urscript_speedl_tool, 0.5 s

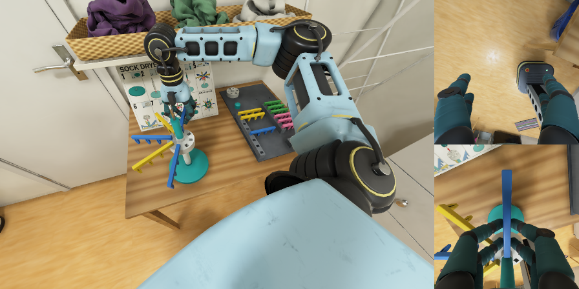R -119 353 374, 2 100 -1, 100 -2 -4, 5, tips 19 -10 130, 19 11 130, -19 11 130, -19 -10 130. L -483 335 -68, 0 100 0, 79 0 62, 112, tips 19 66 131, 19 -66 131, -19 -66 131, -19 66 131. Base. Head -38 54. Camera 572, 0 81 59, 100 0 0

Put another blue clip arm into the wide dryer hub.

speedl(in_tool([0.000, 0.000, 0.010, 0.00, 0.00, 0.00]), a=5) # right
rq_move(255) # right
set_thumb([0.000, 0.000, 0.000]) # right
set_index([0.000, 0.000, 0.000]) # right
set_middle([0.000, 0.000, 0.000]) # right
set_ring([0.000, 0.000, 0.000]) # right
speedl(in_tool([0.000, 0.000, 0.000, 0.00, 0.00, 0.00]), a=5) # left
rq_move(0) # left
set_thumb([0.000, 0.000, 0.000]) # left
set_index([0.000, 0.000, 0.000]) # left
set_middle([0.000, 0.000, 0.000]) # left
set_ring([0.000, 0.000, 0.000]) # left
set_base([0.000, 0.000, 0.000])
set_head([0.00, 0.00])
